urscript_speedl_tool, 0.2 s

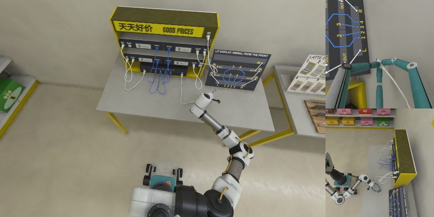R 384 896 584, 48 66 58, -62 72 -31, 5, tips 0 -5 197, 11 4 199, -9 4 199. Base. Camera 960, 0 89 46, 100 0 0

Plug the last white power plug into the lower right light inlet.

speedl(in_tool([-0.058, -0.054, -0.020, -0.16, -0.66, -0.06]), a=5)
rq_move(234)
set_thumb([0.000, 0.000, 0.000])
set_index([-0.007, 0.004, -0.002])
set_middle([0.000, 0.005, 0.000])
set_base([0.000, 0.000, 0.00])
